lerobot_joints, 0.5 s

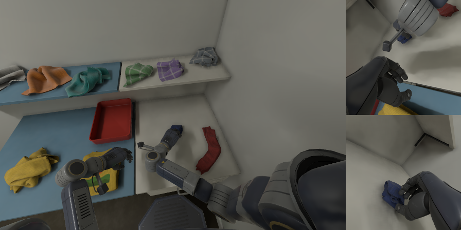R joints -36 11 -14 70 -65 -85 98, 477 -77 806, 40 -31 -86, 68 -53 50, 19, tips 15 30 124, 21 65 126, 4 64 126, -12 64 122, -28 64 109. L joints 10 -13 10 114 41 -84 -67, 349 172 852, 6 -7 -100, -64 76 -9, 23, tips 15 -28 124, 21 -66 125, 4 -66 125, -12 -66 121, -28 -68 109. Torso joints 636. Base. Head -10 52. Camera 111 -18 1490, 60 -10 -79, -17 -98 0
{"right_j1.pos": -36.5, "right_j2.pos": 10.9, "right_j3.pos": -14.3, "right_j4.pos": 70.2, "right_j5.pos": -65.3, "right_j6.pos": -84.8, "right_j7.pos": 97.9, "right_grip.pos": 20, "right_thumb_x.pos": 15.0, "right_thumb_y.pos": 30.2, "right_thumb_z.pos": 124.4, "right_index_x.pos": 21.4, "right_index_y.pos": 64.6, "right_index_z.pos": 125.7, "right_middle_x.pos": 3.5, "right_middle_y.pos": 63.7, "right_middle_z.pos": 126.3, "right_ring_x.pos": -12.3, "right_ring_y.pos": 64.2, "right_ring_z.pos": 122.2, "right_little_x.pos": -28.2, "right_little_y.pos": 63.6, "right_little_z.pos": 109.5, "left_j1.pos": 9.6, "left_j2.pos": -13.0, "left_j3.pos": 9.9, "left_j4.pos": 114.4, "left_j5.pos": 41.5, "left_j6.pos": -84.4, "left_j7.pos": -66.7, "left_grip.pos": 24, "left_thumb_x.pos": 15.3, "left_thumb_y.pos": -27.6, "left_thumb_z.pos": 124.1, "left_index_x.pos": 21.2, "left_index_y.pos": -65.7, "left_index_z.pos": 124.8, "left_middle_x.pos": 4.0, "left_middle_y.pos": -66.1, "left_middle_z.pos": 125.1, "left_ring_x.pos": -12.4, "left_ring_y.pos": -66.4, "left_ring_z.pos": 121.4, "left_little_x.pos": -27.8, "left_little_y.pos": -68.3, "left_little_z.pos": 109.4, "t1.pos": 635.6, "forward.pos": 0.0, "left.pos": 0.0, "turn_left.pos": 0.0, "pan.pos": -10.0, "tilt.pos": 51.9}

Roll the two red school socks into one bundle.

{"right_j1.pos": -37.0, "right_j2.pos": 8.4, "right_j3.pos": -14.6, "right_j4.pos": 77.1, "right_j5.pos": -63.2, "right_j6.pos": -85.9, "right_j7.pos": 93.0, "right_grip.pos": 22, "right_thumb_x.pos": 15.0, "right_thumb_y.pos": 28.2, "right_thumb_z.pos": 124.8, "right_index_x.pos": 20.6, "right_index_y.pos": 64.8, "right_index_z.pos": 125.4, "right_middle_x.pos": 4.0, "right_middle_y.pos": 65.3, "right_middle_z.pos": 125.2, "right_ring_x.pos": -12.3, "right_ring_y.pos": 65.0, "right_ring_z.pos": 121.5, "right_little_x.pos": -27.7, "right_little_y.pos": 67.3, "right_little_z.pos": 109.3, "left_j1.pos": 9.6, "left_j2.pos": -13.0, "left_j3.pos": 9.9, "left_j4.pos": 114.4, "left_j5.pos": 41.4, "left_j6.pos": -84.4, "left_j7.pos": -66.7, "left_grip.pos": 25, "left_thumb_x.pos": 15.2, "left_thumb_y.pos": -27.6, "left_thumb_z.pos": 124.1, "left_index_x.pos": 21.3, "left_index_y.pos": -65.6, "left_index_z.pos": 124.9, "left_middle_x.pos": 3.9, "left_middle_y.pos": -65.5, "left_middle_z.pos": 124.7, "left_ring_x.pos": -12.4, "left_ring_y.pos": -66.4, "left_ring_z.pos": 121.4, "left_little_x.pos": -27.4, "left_little_y.pos": -67.9, "left_little_z.pos": 108.8, "t1.pos": 635.6, "forward.pos": 0.0, "left.pos": 0.0, "turn_left.pos": 0.0, "pan.pos": -10.0, "tilt.pos": 51.9}
